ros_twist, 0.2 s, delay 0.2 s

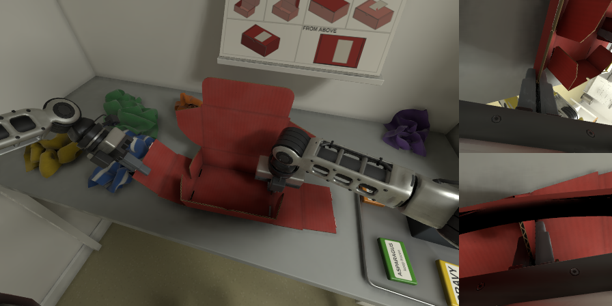R 441 -64 857, 16 2 -99, -10 -99 -4, 3. L 393 279 930, -3 -65 -76, -3 -76 65, 2. Base. Head 9 49. Camera 116 12 1358, 65 10 -75, 15 -99 0

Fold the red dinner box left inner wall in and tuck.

right_twist: {linear: {x: 0.000, y: 0.000, z: 0.000}, angular: {x: 0.00, y: 0.00, z: 0.00}}
right_gripper: {position: 0.000}
left_twist: {linear: {x: -0.006, y: -0.116, z: 0.075}, angular: {x: 0.86, y: -0.06, z: -0.04}}
left_gripper: {position: 0.000}
cmd_vel: {linear: {x: 0.000, y: 0.000}, angular: {z: 0.00}}
head: {pan: 0.00, tilt: 0.00}
